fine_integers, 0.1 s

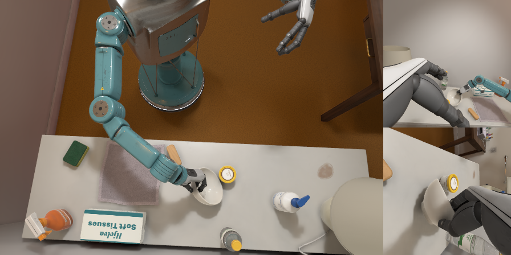R 730 -314 901, 46 -30 -84, 24 95 -20, 0, tips 16 39 123, 22 52 124, 4 54 124. L 510 103 1260, -16 -79 -59, -93 32 -18, 96, tips 15 12 123, 21 -106 124, 4 -106 125. Camera 741 -331 1893, -21 14 -97, 57 82 0
72962,-31403,90083,2535,25952,-3567,0,1620,3884,12264,2216,5156,12428,367,5436,12414,50956,10333,126022,12659,-19714,8578,9600,1513,1192,12311,2123,-10561,12426,406,-10614,12531

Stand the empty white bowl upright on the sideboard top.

72690,-33404,89192,3516,26084,-1543,0,1794,6289,11152,1978,3409,11563,438,4582,11971,50922,10343,126046,12658,-19717,8581,9600,1513,1192,12311,2123,-10561,12426,406,-10614,12531
